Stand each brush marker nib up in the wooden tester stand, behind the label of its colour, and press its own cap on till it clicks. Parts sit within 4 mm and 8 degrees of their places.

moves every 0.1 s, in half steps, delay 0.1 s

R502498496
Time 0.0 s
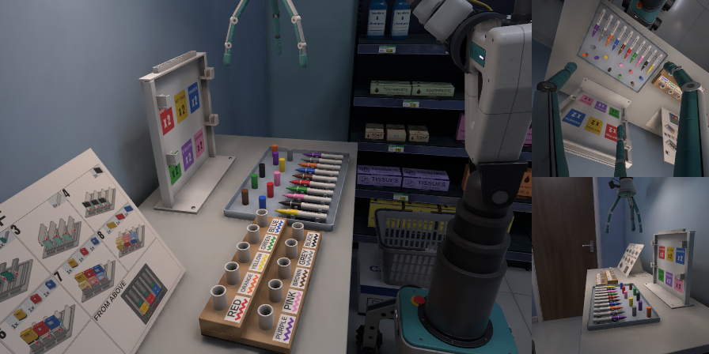C528 R498540470500600500477500403175t500404700i583548700m417548700e557481539

R503500501500512500500t500506500i495497500m505497500
R503502505500528500500t500512500i490494500m510494500
R504506514500556500500t500512500i490494500m510494500
R506512520500582500500t500511500i491495500m509495500e522482512
R506514524500602500500t500511500i490495500m510495500e529476512
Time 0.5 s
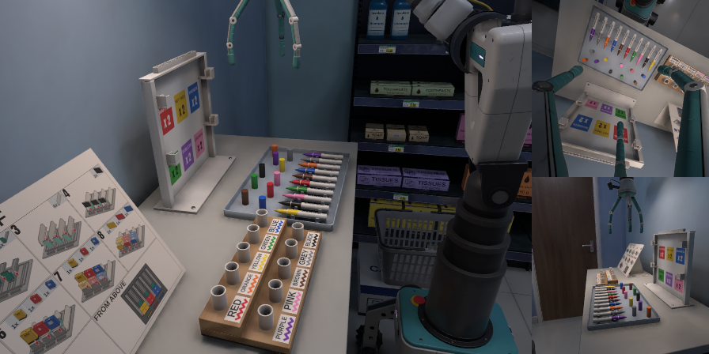C528 R498540471500600500460500409154t500417700i573542700m427542700e558481540

R506516527500612500500t500511500i490495500m510495500e534472511
R507516529501614502500t500511500i491495500m509495500e532472508
R505516530500616500500t500511500i491494500m509494500e532474508
R507516529500616500500t500511500i491494500m509494500e532472505
R507516529500616500500t500511500i490494500m510494500e531474504
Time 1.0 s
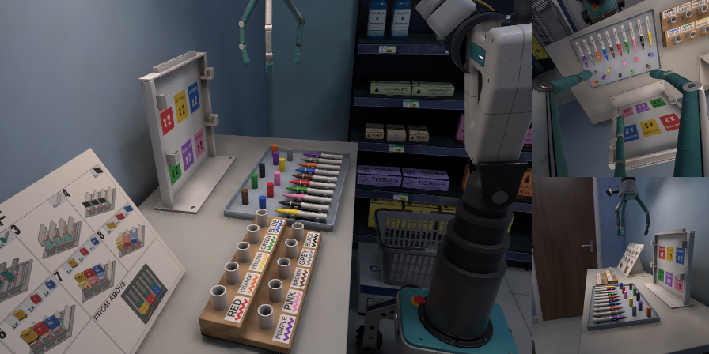C528 R499544478500600500407500463119t500435700i558533700m442533700e564475541

R507516529500616500500t500511500i490494500m510495500e532472501
R507516529500616500500t500511500i490494500m510494500e531472499
R507516529500616500500t500511500i490494500m510494500e530472495
R507516529501616502500t500512500i490494500m510494500e527476497
R504516528501616502500t500512500i490494500m510494500e519490507
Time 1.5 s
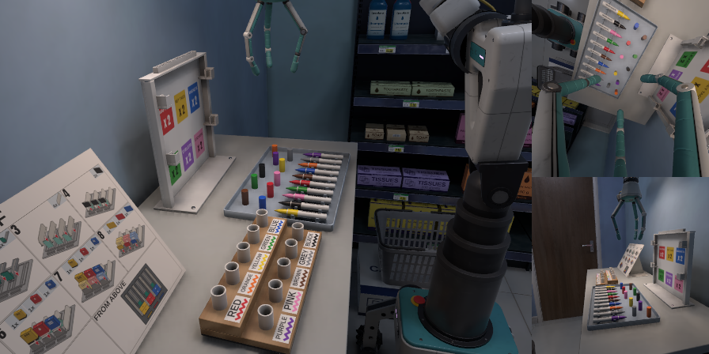C528 R500548484500600499409500541083t500453700i542524700m458524700e571469541

R507516529500616500500t500512500i489494500m510494500e510504519
R507518529500616500500t500512500i489494500m511494500e508510523
R507518529500616500500t500513500i489494500m511494500e506512524
R506516527500616500500t500511500i489494500m511494500e509508521
R506516527500616500500t500506500i495497500m505497500
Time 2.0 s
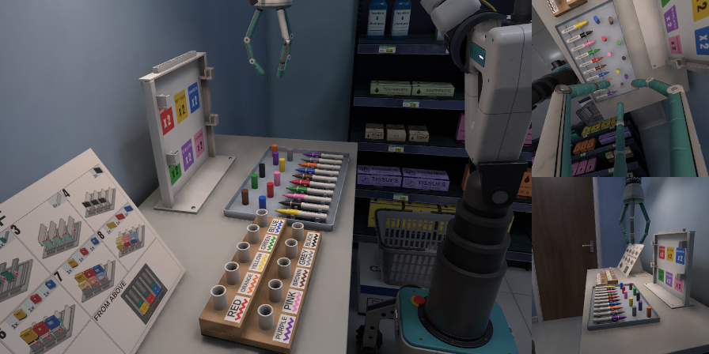C528 R501552490500600500467500594044t500473700i526515700m474515700e575468544

R505516530500616500500t500503500i496497500m505497500
R507516529502616499500t500507498i492495498m508495498
R506514524502606499500t500501500i498499500m502499500e522474483
R506512520502588499500t500499500
R503506512501560502500t500496501
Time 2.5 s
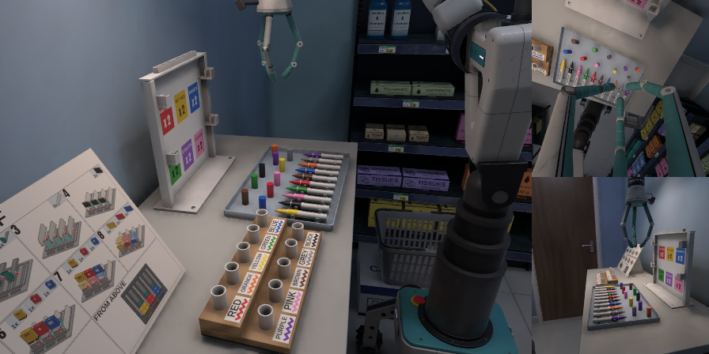C528 R502555496500600500543500590027t500480699i517510699m483510699e578465544

R503502508501534502500
hold
R502498499
hold
hold
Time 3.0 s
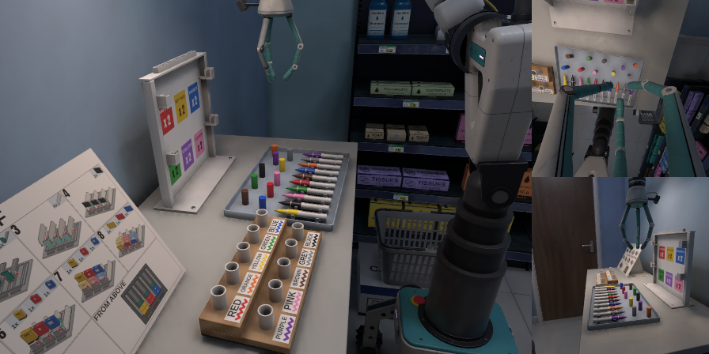C528 R502556498500600500561500579032t500478700i519511700m481511700e580463542

hold
hold
R502496496
R504496495
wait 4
B499503500
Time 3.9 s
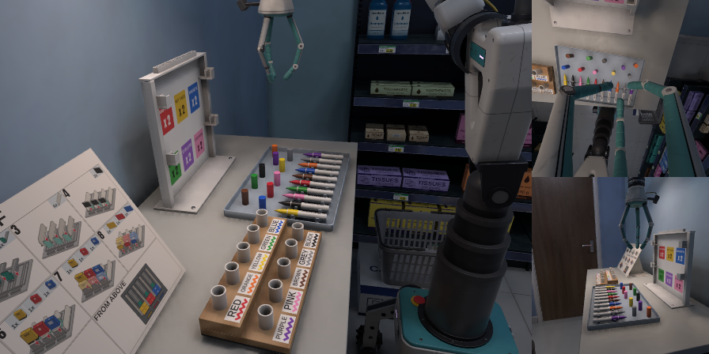C528 R503556498500600500561500579032t500478700i519511700m481511700e580463542

B496510500
R501496494 B491521500
B486532500
B482542500
B479550499
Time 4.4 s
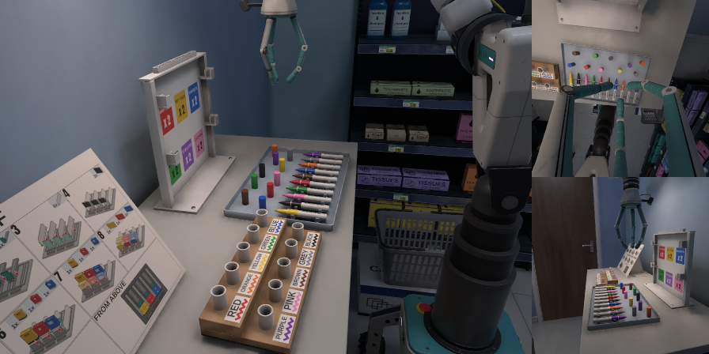C528 R505556488500600500561500579032t500478700i519511700m481511700e581462533

B476556499
B474559500
B473561500
B473562500
B473561499
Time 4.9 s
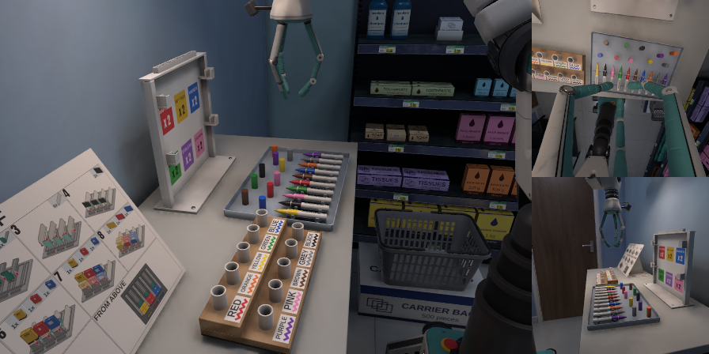C528 R510556454500600500561500579032t500478700i519511700m481511700e587462501

B475558499
B477553500
B480547500
B483539500
B487529500
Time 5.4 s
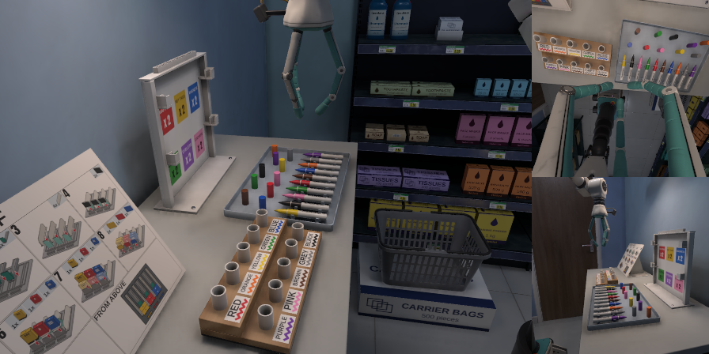C528 R516556424500600500561500579032t500478700i519511700m481511700e593463471

B492518500
B496508500
hold
hold
hold
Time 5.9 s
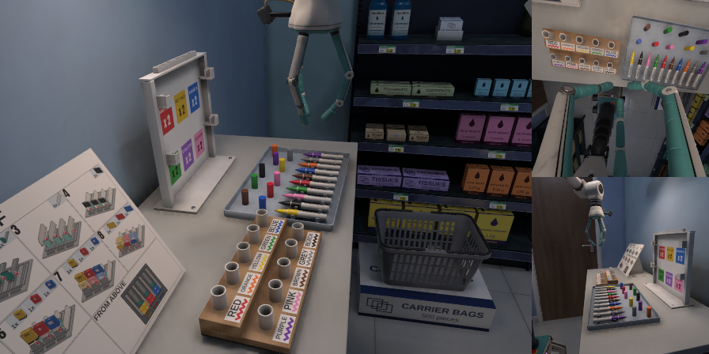C528 R517556417500600500561500579032t500478700i519511700m481511700e596463462

hold
hold
hold
hold
hold
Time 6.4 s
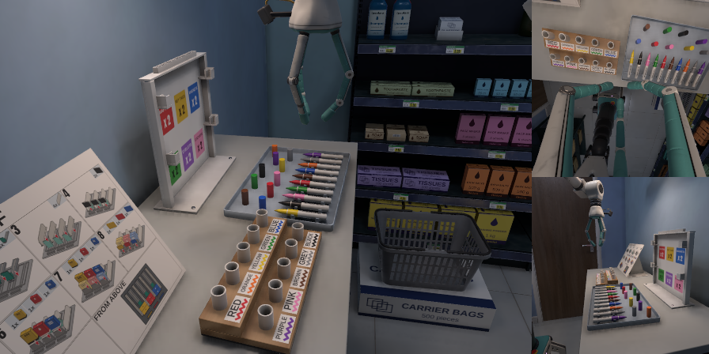C528 R517556417500600500561500579032t500478700i519511700m481511700e595463461

hold
R504514517501496497500t500503500i498499500m502499500
R507530536500492493500t500504499i495497499m505497499
R510552563500486486500t500513496i484491494m516491494
R511566579501482483500t500504499i496498499m504497499
R513574589501480480500t500498501i504502501m497502501
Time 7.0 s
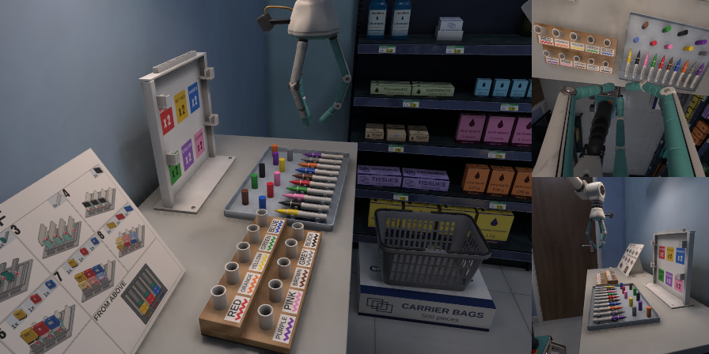C528 R518560422503600500558498581018t500483698i513507698m487508698e594465464

R514576591501480480500
R515578593501480480500e474572558
R515578593501480480500i501501501e476576559
R515580593501480480500e473588561
R514578594501480480500e475590557
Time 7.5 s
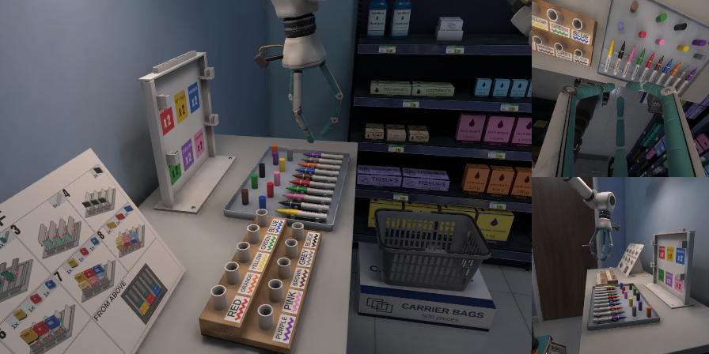C528 R521575441517599502546490589024t500482699i517509699m484509699e590478475

R513578592501478480500e477596556
R514580591501480480500e480594549
R513582578502482482500e475586535
R511582560502486484500e480578528
R509572535e481570522
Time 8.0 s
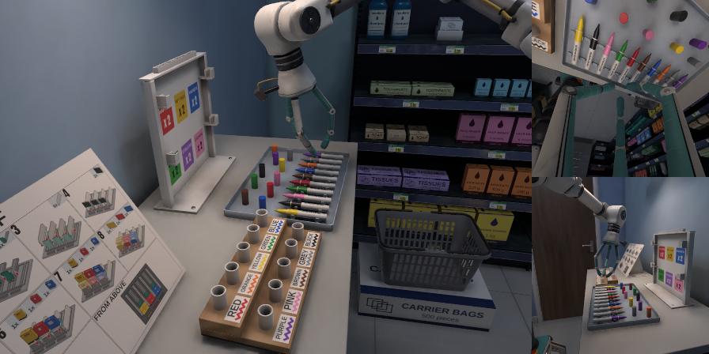C528 R524592460530595505531485594024t500482699i516510700m484509699e585495486

R505556516501494494500e487554516
R503534505
hold
hold
R501498497501500502500
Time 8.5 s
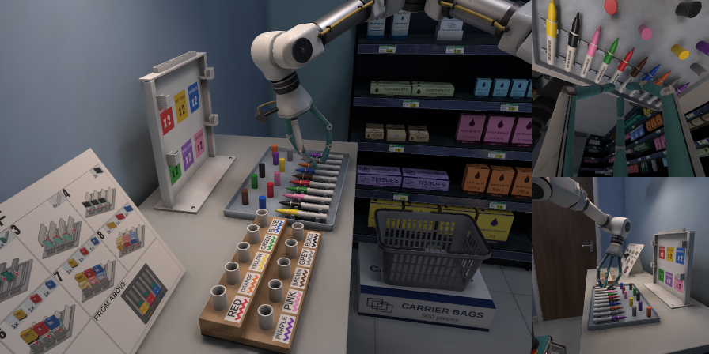C528 R526603465535593507526483595024t500482699i516510700m484509699e583504489

hold
hold
hold
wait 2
R504518495500502500500
R507538493
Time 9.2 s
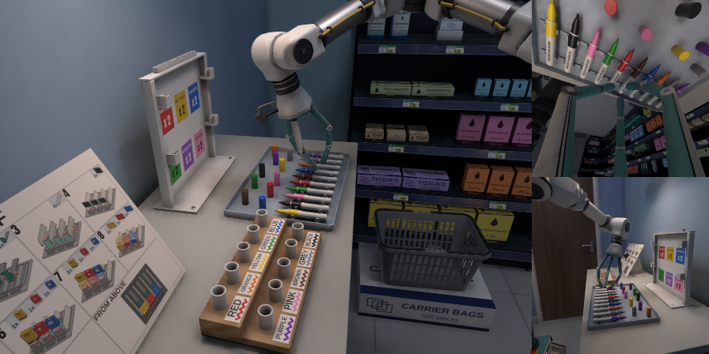C528 R525603465534594508526483595024t500482699i516510700m484509699e583504489

R507556493
R504560495500502500500
R502556496
R501546497
R503530498
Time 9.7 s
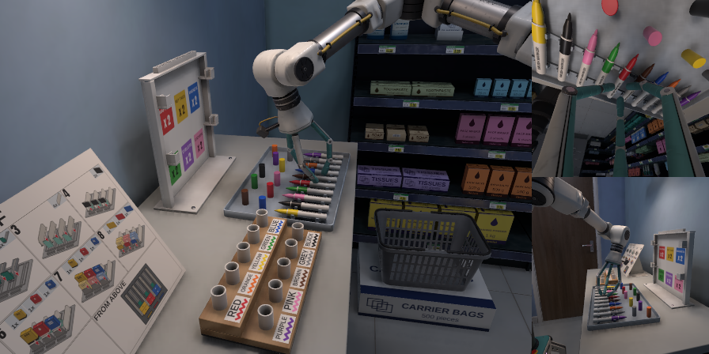C528 R526613464535594507527483595024t500482699i516510700m484509699e581509489

R503514498
hold
hold
hold
Rt500502501i497498500m501499501
Rt500504501i495497500m503498501
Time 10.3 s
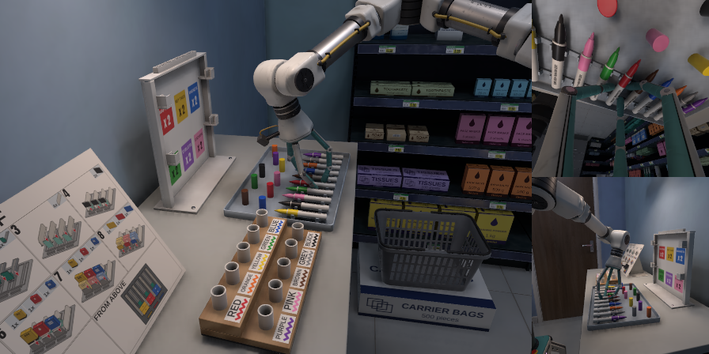C528 R526617464534594507527483595024t500481699i516510700m484509699e580511489

Rt500505500m504498500
Rt500500499i495497500m505497500
Ri495497500m505497500
Rt500503499i498499499m501499499
Rt500511497i495496497m505496497
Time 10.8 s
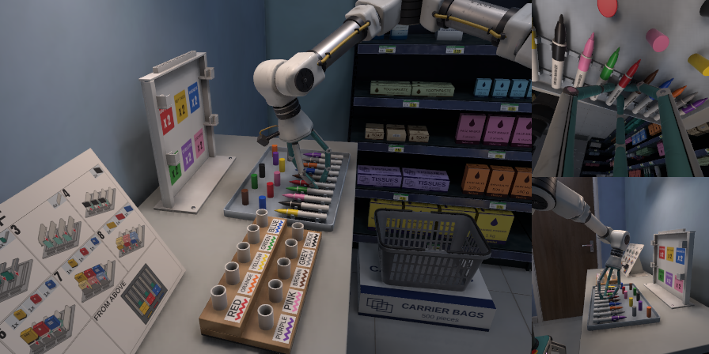C528 R526617464534594507527483595017t500481700i511506700m489507700e580511489

Rt500516496i489493495m511493495
R501494497t500517494i486489493m515490493
R502478499m513489494
R501460497t500515495i492488495m508489495
R498438487497494507500m506489496e517472503
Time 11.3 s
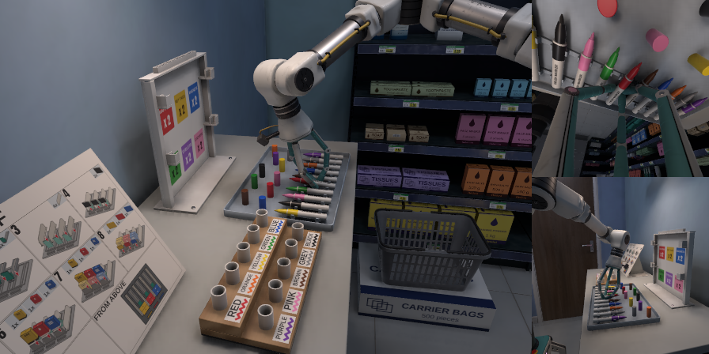C528 R526616464534594507527483595008t500485699i505506698m495507697e580511489

R494426476492486513500i493487495m506488496e528470510
R486430457484478520500e536470515
R480444441479472526500
R473460427476468530500
R469470420478468531500i494487496m505488497
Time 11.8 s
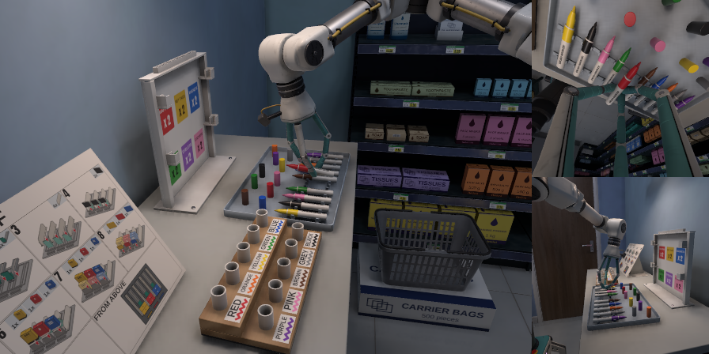C528 R523604459525597503519492598008t500484699i505505698m494506697e586505491

R468476418476468533500
R467480417476468533500
R468480418475466531500i495487496m504488497e514514515
R468482418475466531500e513512513
R467482417476466533500
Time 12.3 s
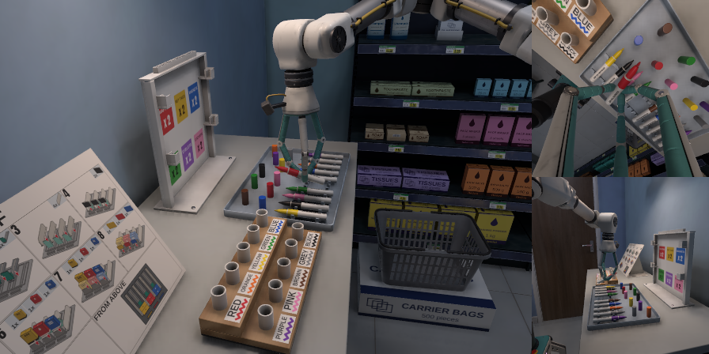C528 R515600442504599491496509599008t500484699i506505698m494505698e590506494

R467482417476466533500t500517494i496487496m503488497
R468482418476466533500
R466482419476466533500
R466484419476468533500
R463484419474468534500e498530508
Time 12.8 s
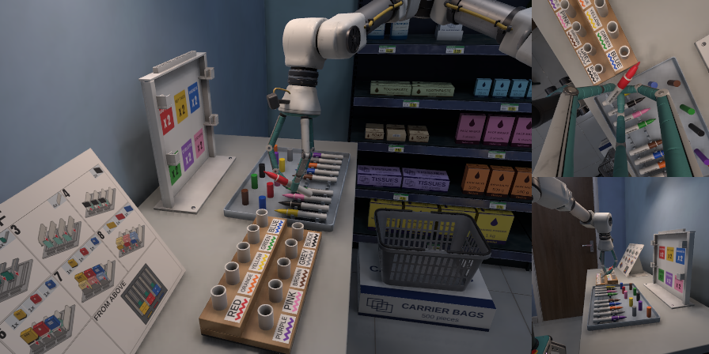C528 R507597425487595473469522593008t500483699i506504698m494505698e591510496

R465484418473468532500
R463484419474466534500
R463484419476466533500
R463486419476466533500
R463486419476468533500
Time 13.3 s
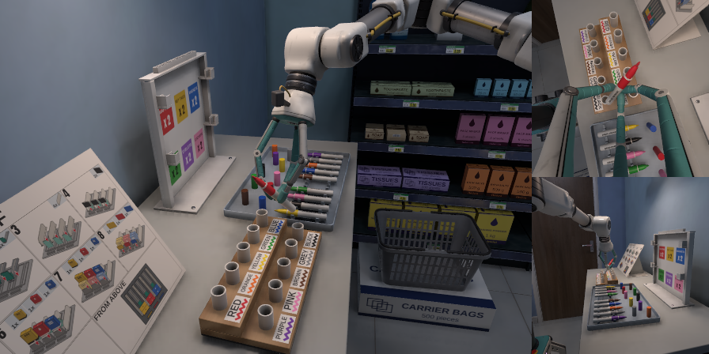C528 R499593407475585453443527578008t500483699i506504698m494505698e589516497

R463486419476468533500e472546490
R462486420476466533500e472552490
R462486420476466533500m502488497e465554483
R461488418475466531500
R461488418473468532500
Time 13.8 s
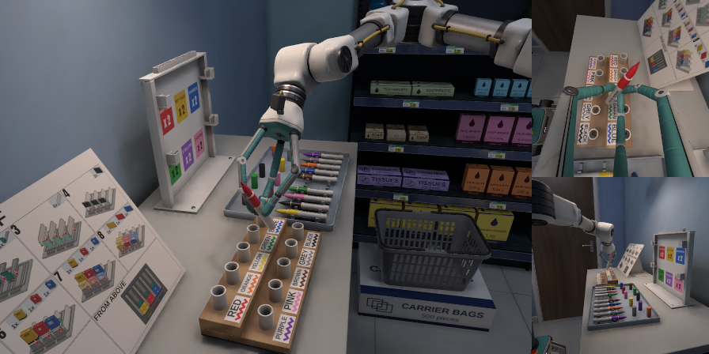C528 R491590390471569434422523558008t500483699i506504698m494505698e583525494

R460486417474468534500
R460486417474468534500
R460486417476466533500
R461490418476468533500
R462498424478472529500e452588438
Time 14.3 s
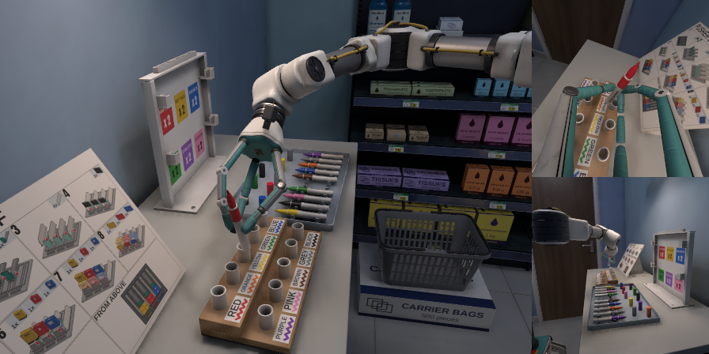C528 R483586373476550417407512534008t500483700i506504698m494505698e573541487

R468508433482476524500
R478516452489484517500
R489522472494492509500
R498518489
hold
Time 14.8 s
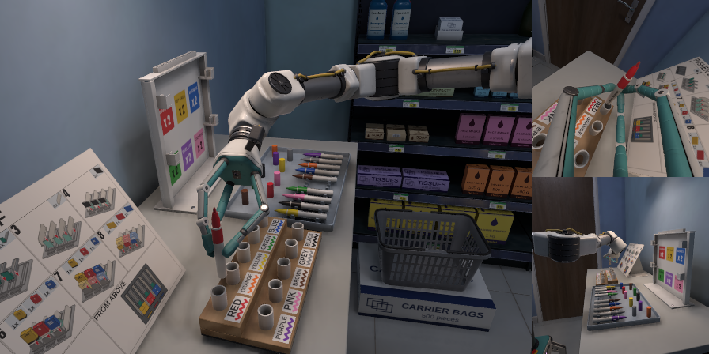C528 R477587360483537409402501519008t500483700i506504698m494505698e566554477

hold
hold
hold
R496506493504500499500
R492514491509500499500
R491524489t500519494i497488497
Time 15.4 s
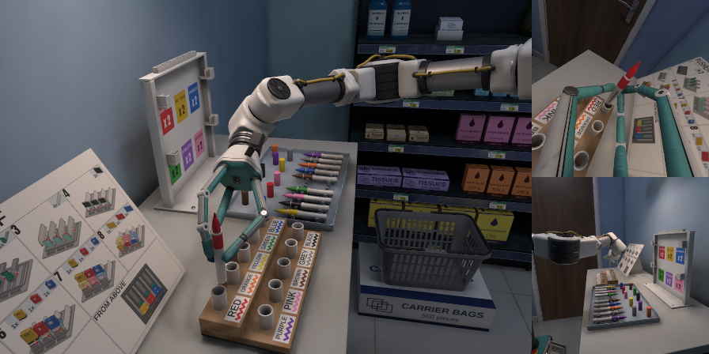C528 R477589360483537409402500519008t500483700i506504698m494505698e566556477

R496530491
R499534496503500501500
R501536497
R502534499
R502530499
